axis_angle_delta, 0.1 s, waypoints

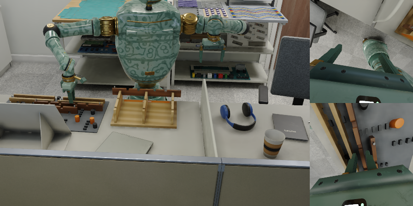R 409 -452 70, -1 0 -100, 98 -22 -1, 26. L 333 326 234, 0 0 -100, 0 -100 0, 110. Base. Camera 2011 -216 1007, -84 11 -52, 13 99 1

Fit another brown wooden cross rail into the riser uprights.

right position: 0.0 -0.1 -2.4; rotation: -0.09 -1.00 0.00 0.2
left position: 0.0 0.0 0.0
base: 0.0 0.0 0.0
